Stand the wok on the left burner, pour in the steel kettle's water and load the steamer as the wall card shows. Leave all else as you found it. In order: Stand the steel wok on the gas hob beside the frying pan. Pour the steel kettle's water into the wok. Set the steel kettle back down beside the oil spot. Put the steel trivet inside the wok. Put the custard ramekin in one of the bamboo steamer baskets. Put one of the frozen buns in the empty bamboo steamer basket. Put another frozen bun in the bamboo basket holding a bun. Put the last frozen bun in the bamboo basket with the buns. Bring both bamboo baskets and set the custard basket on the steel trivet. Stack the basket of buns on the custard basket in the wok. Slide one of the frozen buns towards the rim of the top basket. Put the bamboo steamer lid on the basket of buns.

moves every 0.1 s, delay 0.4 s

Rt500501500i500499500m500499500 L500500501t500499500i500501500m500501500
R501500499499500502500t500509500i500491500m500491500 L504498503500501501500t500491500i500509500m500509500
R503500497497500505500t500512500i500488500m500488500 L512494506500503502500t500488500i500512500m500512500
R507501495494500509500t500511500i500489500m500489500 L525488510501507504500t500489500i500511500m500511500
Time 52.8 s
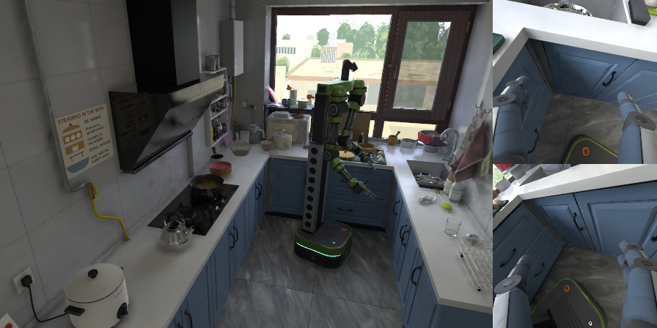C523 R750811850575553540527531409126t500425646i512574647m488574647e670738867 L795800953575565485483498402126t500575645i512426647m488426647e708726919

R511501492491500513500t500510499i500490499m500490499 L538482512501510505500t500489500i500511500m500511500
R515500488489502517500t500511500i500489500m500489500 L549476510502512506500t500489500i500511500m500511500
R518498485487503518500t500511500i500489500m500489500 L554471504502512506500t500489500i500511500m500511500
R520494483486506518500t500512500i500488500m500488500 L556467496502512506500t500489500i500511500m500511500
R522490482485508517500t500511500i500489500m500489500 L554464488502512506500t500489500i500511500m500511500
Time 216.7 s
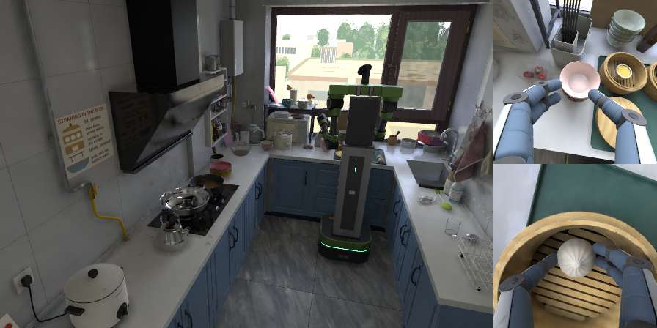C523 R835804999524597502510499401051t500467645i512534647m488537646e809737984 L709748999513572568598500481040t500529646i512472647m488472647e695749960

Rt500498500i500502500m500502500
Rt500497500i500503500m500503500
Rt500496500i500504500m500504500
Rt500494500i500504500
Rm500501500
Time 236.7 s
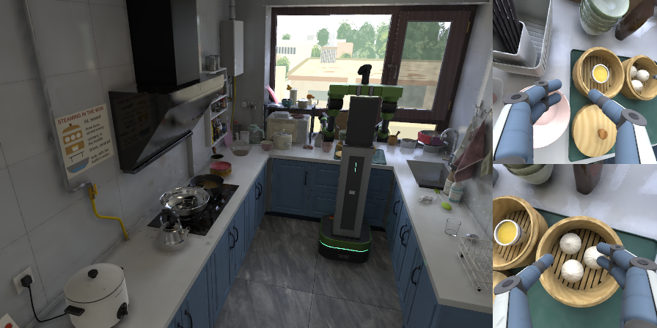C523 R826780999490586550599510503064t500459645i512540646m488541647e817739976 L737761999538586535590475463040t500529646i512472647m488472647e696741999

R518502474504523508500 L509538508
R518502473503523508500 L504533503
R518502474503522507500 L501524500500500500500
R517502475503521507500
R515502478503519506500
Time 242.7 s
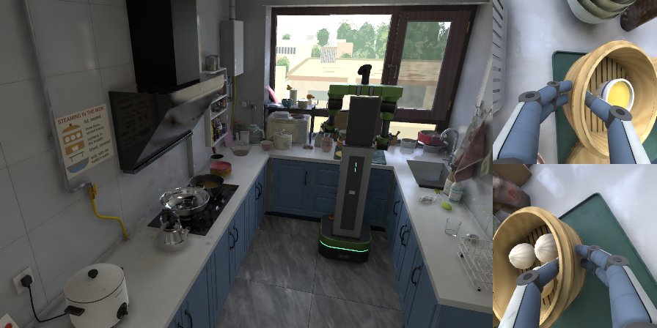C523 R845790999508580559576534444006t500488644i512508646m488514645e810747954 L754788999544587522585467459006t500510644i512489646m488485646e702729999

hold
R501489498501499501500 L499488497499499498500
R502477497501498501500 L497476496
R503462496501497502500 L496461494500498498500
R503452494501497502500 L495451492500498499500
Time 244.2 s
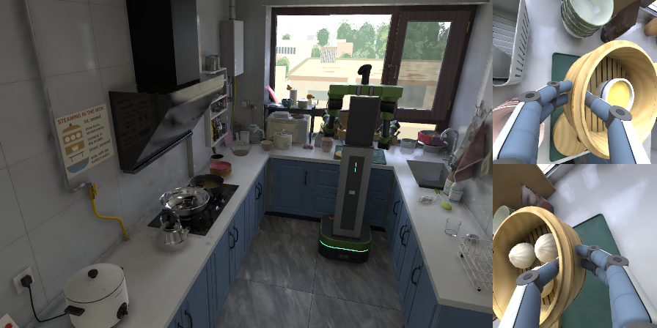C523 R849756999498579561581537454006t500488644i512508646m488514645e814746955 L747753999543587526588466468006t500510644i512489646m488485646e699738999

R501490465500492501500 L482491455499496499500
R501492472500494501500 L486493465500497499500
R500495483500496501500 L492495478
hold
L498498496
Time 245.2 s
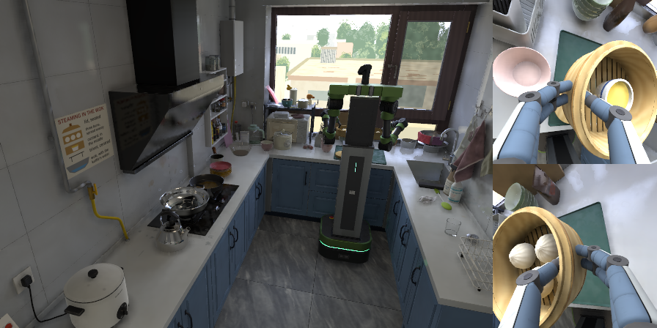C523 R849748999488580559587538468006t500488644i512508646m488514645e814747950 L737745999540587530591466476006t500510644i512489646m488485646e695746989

R499499498
R499499498
hold
R499498498
Rt500527484m500478489
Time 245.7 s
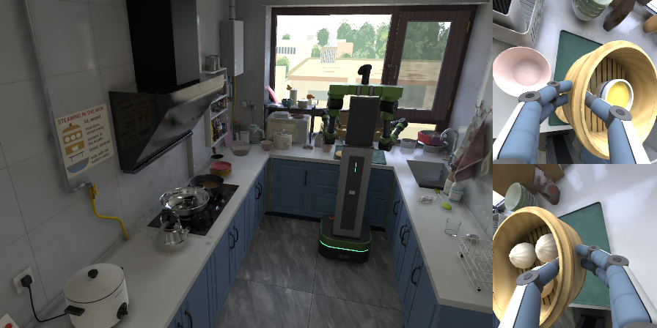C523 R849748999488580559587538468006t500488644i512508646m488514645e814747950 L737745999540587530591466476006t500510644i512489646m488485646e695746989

hold
hold
B497501502
B489503508
B476507518
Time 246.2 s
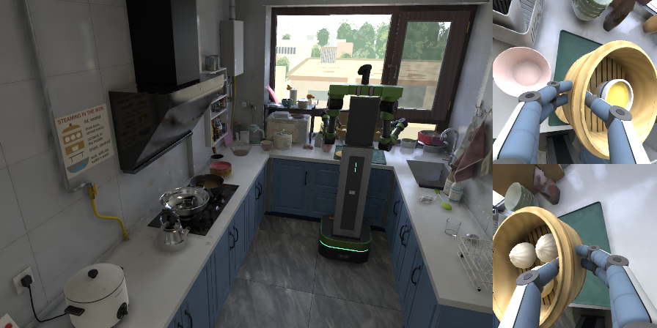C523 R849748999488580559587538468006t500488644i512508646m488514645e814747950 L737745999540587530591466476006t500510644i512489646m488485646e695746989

L497497495500500498500 B464510527
B453513534
B445515540
B440516544
B439516546
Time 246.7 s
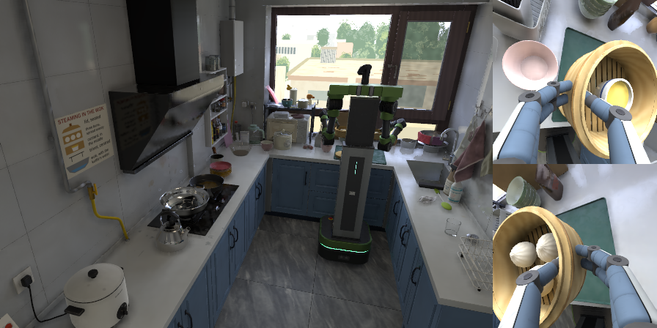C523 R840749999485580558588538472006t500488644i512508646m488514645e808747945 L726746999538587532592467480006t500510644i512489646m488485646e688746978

B439516546
B443515544
B449514539
B457512532
B467509525
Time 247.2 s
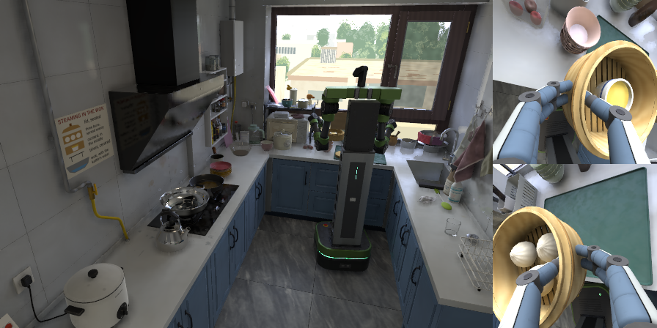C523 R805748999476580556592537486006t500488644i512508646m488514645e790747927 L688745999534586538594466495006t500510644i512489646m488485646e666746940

B479506516
B491503507
B494505505
B488511512
B477520521
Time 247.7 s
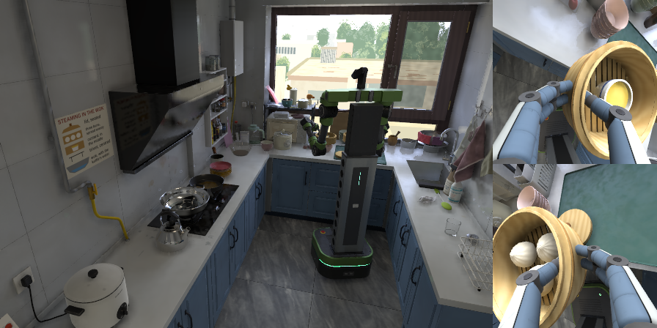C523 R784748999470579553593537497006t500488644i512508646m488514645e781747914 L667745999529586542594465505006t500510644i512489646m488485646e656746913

B467528528
B459535534
Ri500479489 B453539539
B450541542
B450540543
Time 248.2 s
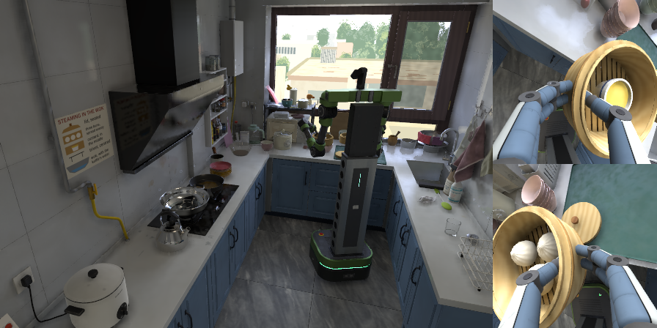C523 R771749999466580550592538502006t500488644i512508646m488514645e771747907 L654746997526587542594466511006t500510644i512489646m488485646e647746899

B452539542
B456536538
B462532533
B469526527
B478519520
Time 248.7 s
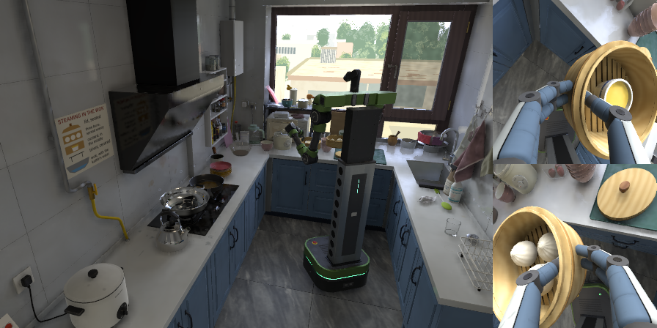C523 R730748984460580545591537516006t500488644i512508646m488514645e747747887 L616745956520586546591466525006t500510644i512489646m488485646e625746860

B488511511
B495506506
B496509508
B492520516
B486534525
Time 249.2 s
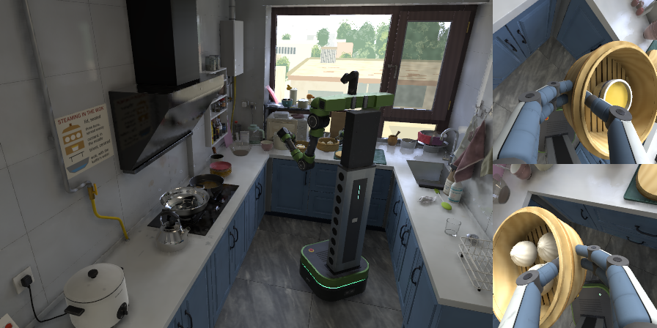C523 R708748968456579542590537524006t500488644i512508646m488514645e734747874 L598745930516586549588465533006t500510644i512489646m488485646e616746836

B481545533
Lt500473483i500526486 B477552539
B474557543
R502499500500500501500 B473559544
B474557544
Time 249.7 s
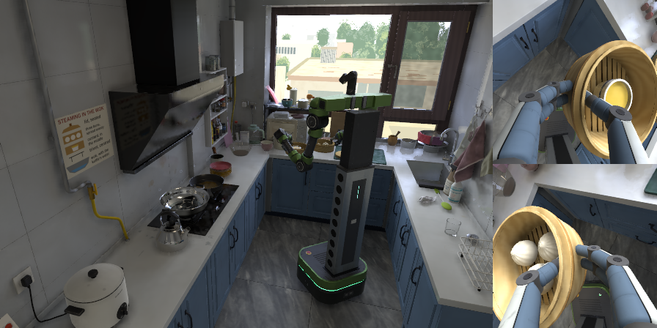C523 R689749962452580538587538530006t500488644i512508646m488514645e720747866 L582745916512587549586466539006t500510644i512489646m488485646e604746821

B476553542
B478548538
B482542532
B486532524
B491520516
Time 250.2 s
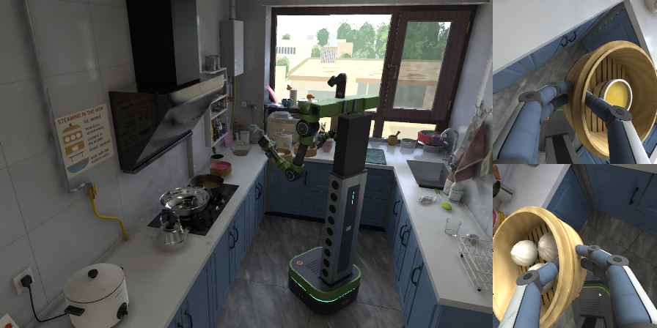C523 R642748934447580530582537544006t500488644i512508646m488514645e690747847 L544745871504586550578466552006t500510644i512489646m488485646e583746783

B496509507
B501508506
R504501503 B503516512
B503530522
B503542530
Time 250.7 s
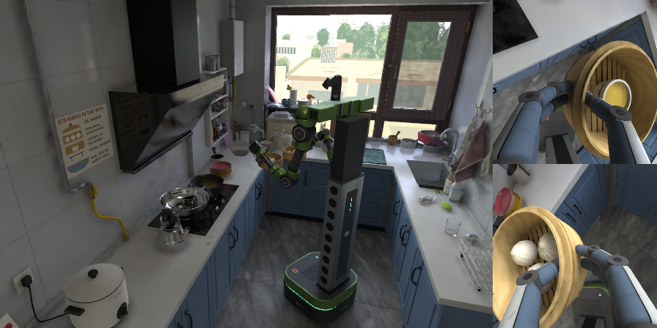C523 R622748918445580526578537551006t500488644i512508646m488514645e676747836 L528745847500586551574465558006t500510644i512489646m488485646e574746763

B503553536
B503560541
B503563544
B504562545
B504559544
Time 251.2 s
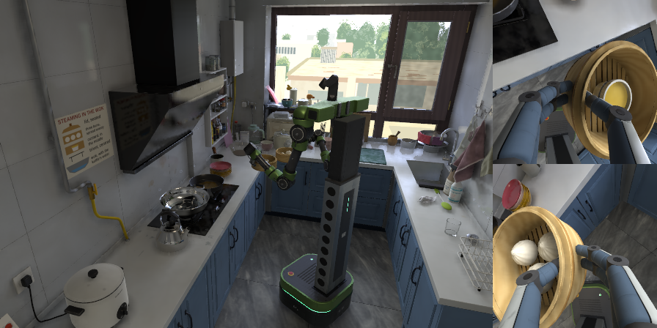C523 R595749907443579521573538557006t500488644i512508646m488514645e656747828 L508745829496586550568466565006t500510644i512489646m488485646e561746747

B503555540
B503548535
B503539528
B502528520
B501515511
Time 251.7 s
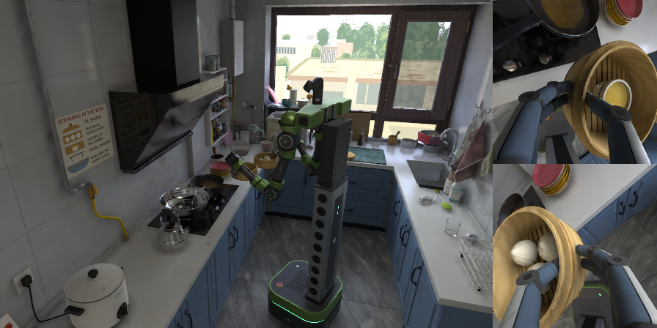C523 R548748876441580511563537568006t500488644i512508646m488514645e621747809 L475745785488586549557466575006t500510644i512489646m488485646e540746714

B503506506
Rm500477489 B509507509
B519515517
B529524527
B538533536
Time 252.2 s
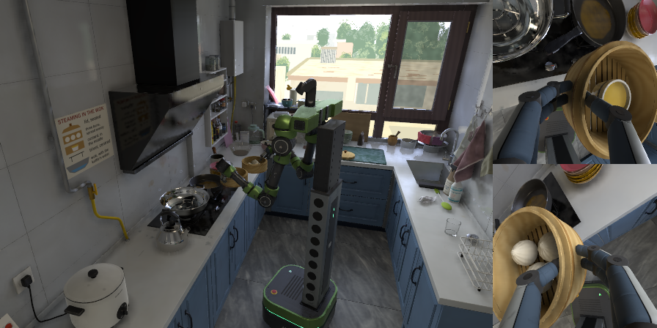C523 R530748861440580508558537572006t500488644i512508646m488514645e607747800 L463745766485586548552465578006t500510644i512489646m488485646e533746699

B544539542
B547542545
B548543546
B547541545
B543538542
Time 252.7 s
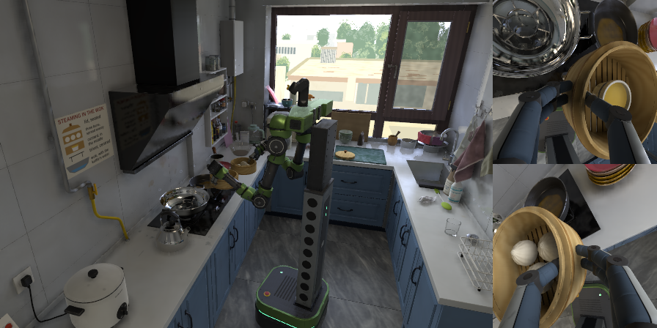C523 R495748851439579501550538578006t500488644i512508646m488514645e578747797 L439745748479586546543466583006t500510644i512489646m488485646e515746689

B538533538
B531527531
B523520522
B513511513
hold
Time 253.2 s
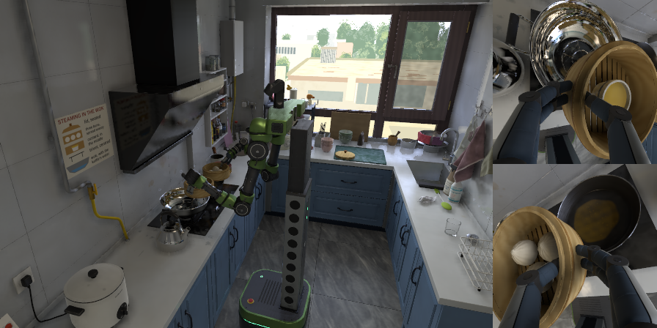C523 R445749827440580491537537585006t500488644i512508646m488514645e536747787 L406746717472586542529466589006t500510644i512489646m488485646e491746670

hold
hold
hold
hold
hold
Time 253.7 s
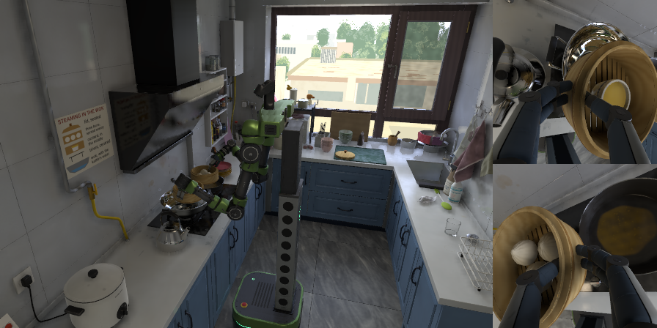C523 R433748818440579489533537587006t500488644i512508646m488514645e525747783 L398745707470586541525466590006t500510644i512489646m488485646e486746664

hold
hold
hold
hold
Ri500480490m500477488
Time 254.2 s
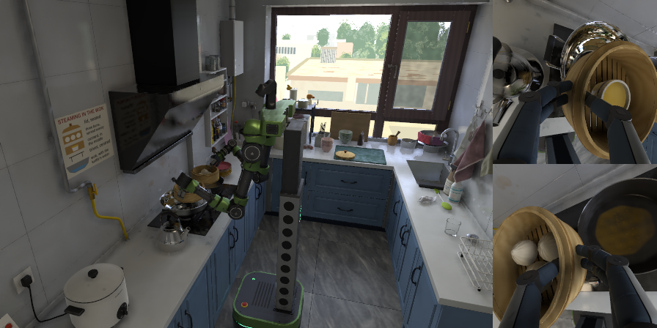C523 R432749819440580489533537587006t500488644i512508646m488514645e525747783 L398746707471586541525466590006t500510644i512489646m488485646e485746665

hold
hold
L497501507
L492504517501499500500
L486507530
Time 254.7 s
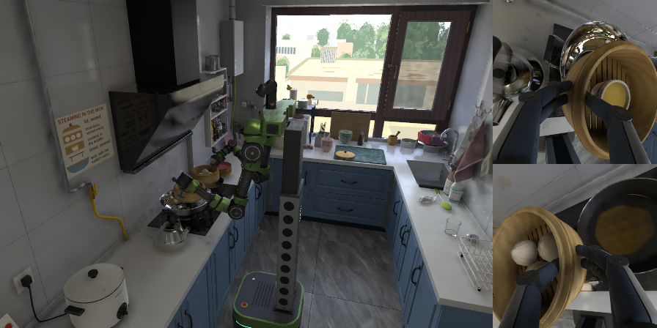C523 R433748819440579489533538587006t500488644i512508646m488514645e525747783 L398745707470586541525466590006t500510644i512489646m488485646e485746665

L481511538501498499500
L479515541501498499500
L480520539501498499500
L483525533
L488531526
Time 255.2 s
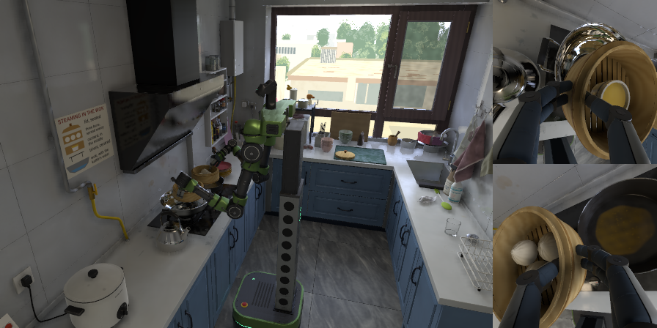C523 R433748819440579489533537587006t500488644i512508646m488514645e525747783 L394748715470586541524466591006t500510644i512489646m488485646e482745667

L492534517502499500500
L496536510
L499533504
L500528501
L501518499
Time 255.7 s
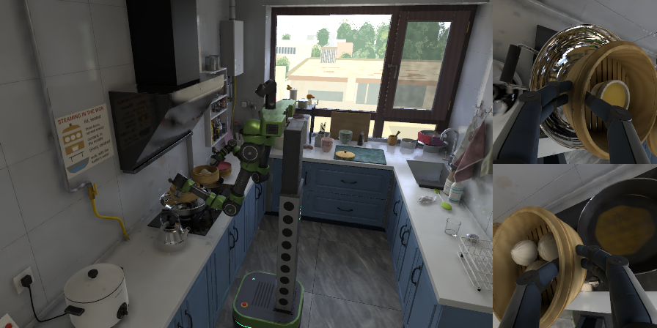C523 R433748819440579489533537587006t500488644i512508646m488514645e525747783 L387759729471587540522465591006t500510644i512489646m488485646e479744671

hold
hold
Lm500522491
hold
hold
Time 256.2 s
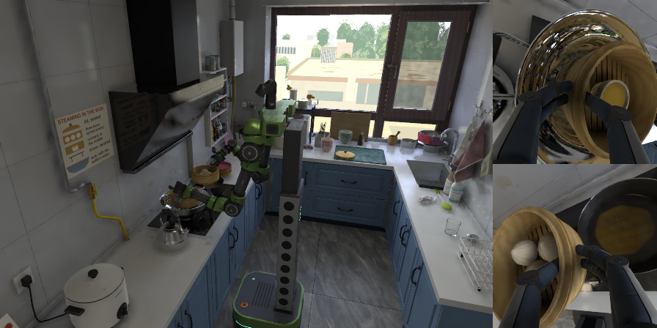C523 R433748819440579489533538587006t500488644i512508646m488514645e525747783 L387770730470586541522465591006t500510644i512489646m488485646e481745670

L501503499
L502508499
L502512499
L502513499
L502512499
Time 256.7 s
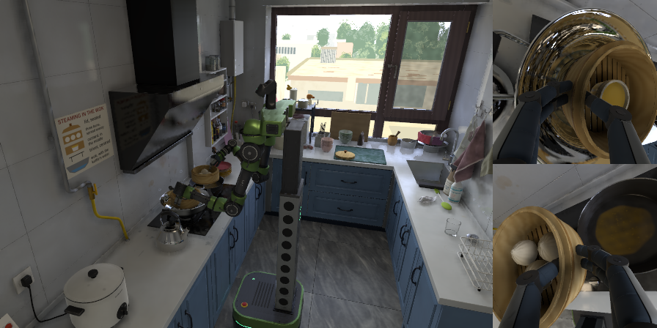C523 R433748819440579489533538587006t500488644i512508646m488514645e525747783 L387771730470586541522465591006t500510644i512489646m488485646e482745670

L501510499
L501507499
L501505499
hold
hold
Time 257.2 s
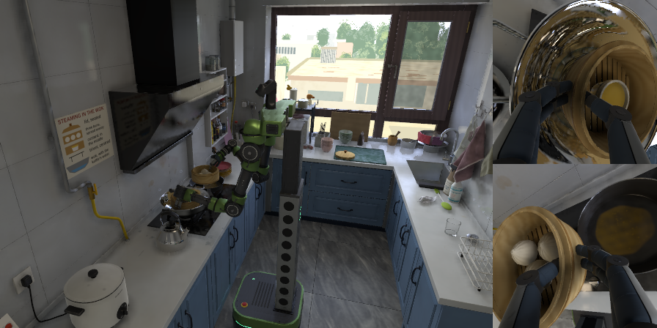C523 R433748819440579489533538587006t500488644i512508646m488514645e525747783 L387777730470586540522465591006t500510644i512489646m488485646e483745670

hold
hold
L501499499499500500500
L501500499498500501500
L501500499497500501500
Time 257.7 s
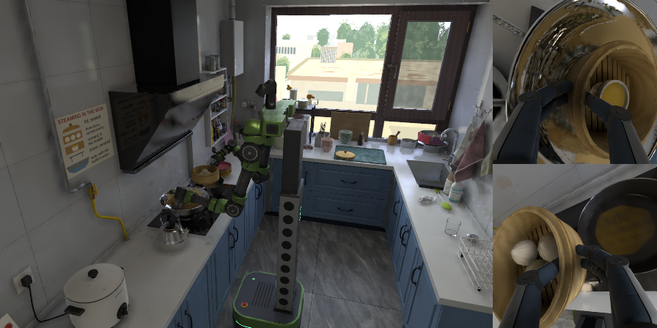C523 R433748819440579489533538587006t500488644i512508646m488514645e525747783 L387778730470586541522465591006t500510644i512489646m488485646e483745670

L502500499497500501500
L502500500497500501500
L501501500497500501500
hold
hold
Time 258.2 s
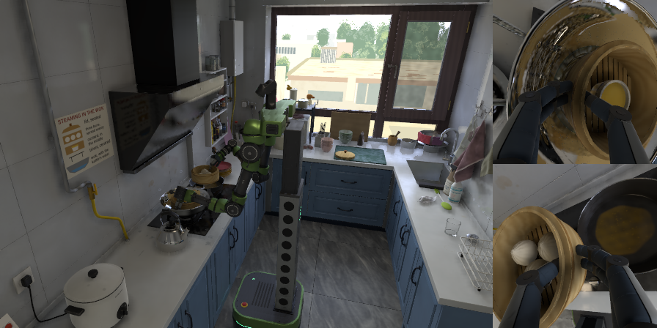C523 R433748819440579489533538587006t500488644i512508646m488514645e525747783 L387778730469588537522468592006t500510644i512489646m488485646e483745670

L501500499
hold
hold
L501498499501500500500
hold
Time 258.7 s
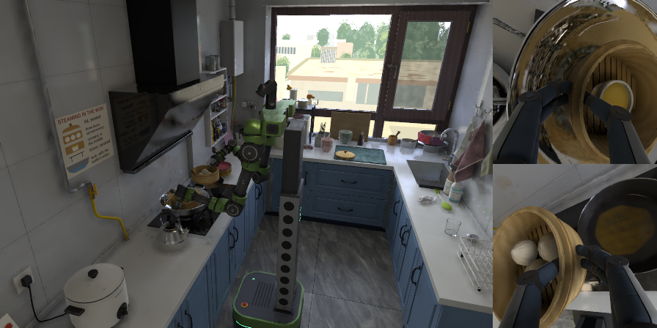C523 R433748819440579489533538587006t500488644i512508646m488514645e525747783 L387779730468588535523471593005t500510644i512489646m488485646e483745671

hold
hold
L501498499
hold
hold
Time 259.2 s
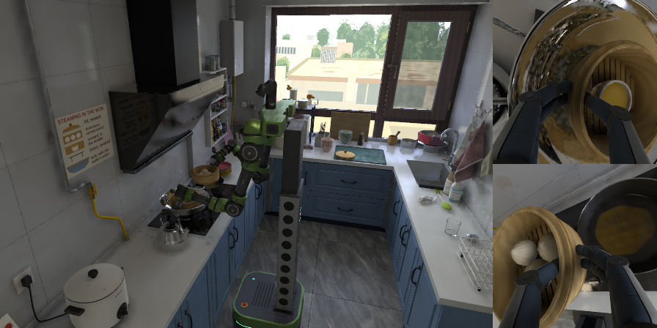C523 R433748819440579489533538587006t500488644i512508646m488514645e525747783 L387778730469588535523471593006t500510644i512489646m488485646e483745671

hold
hold
L501500500499500500500t500486493i500514494m500511496
L501501500498500501500t500501500i500501500m500501500
L501501500497500501500t500501500i500499500m500499500
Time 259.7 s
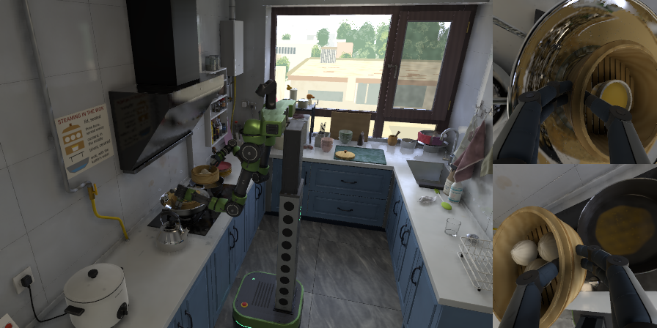C523 R433748819440579489533538587006t500488644i512508646m488514645e525747783 L387778730469588535523471593006t500510644i512489646m488485646e483745671

L501501499497500501500t500502500i500497500m500497500
L501500499497500500500t500502500i500496500m500496500
L501499500497500500500t500509500i500491500m500491500
L501498500497500501500t500518500i500483500m500484500
Lt500524500i500477500m500477500
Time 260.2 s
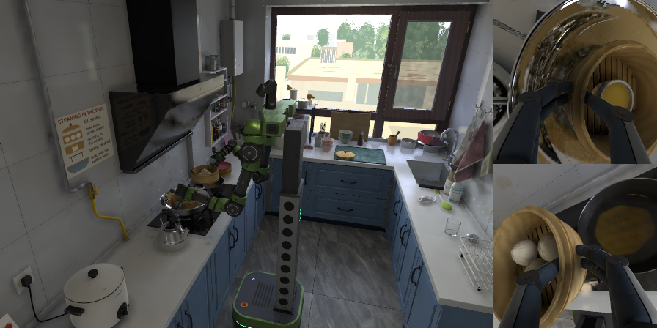C523 R433748819440579489533538587006t500488644i512508646m488514645e525747783 L387779730468589532523474594010t500513645i512487646m488484646e483745671

L501499499498500501500t500527500i500473500m500474500
L501497499497500501500t500521500i500479500m500481500
L501490500497500501500t500515500m500491500
L501480500497500501500t500510500m500495500
L501472500496500501500t500507500m500496500
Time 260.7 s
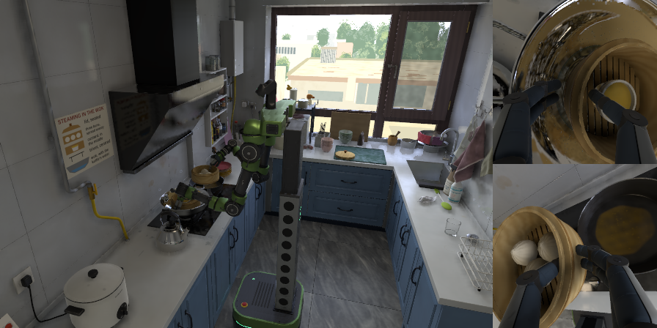C523 R433748819440579489533538587006t500488644i512508646m488514645e525747783 L387779730467590529523478595058t500537645i512464647m488461647e483745671

L502468502495501501500t500502500m500498500
L504472507494502502500t500498500
L505479512493504502500t500497500
L506488517493505503500t500497500m500501500
L506493519493506503500
